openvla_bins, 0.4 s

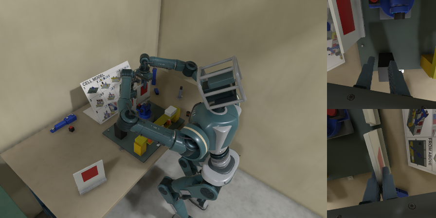R -138 -159 1446, -9 75 66, -80 -44 40, 6. L -215 -29 1248, -9 75 66, 61 56 -56, 26. Base. Camera 1029, 9 -75 -65

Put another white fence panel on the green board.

127 133 132 128 128 128 13 128 128 128 128 128 128 60 128 128 128
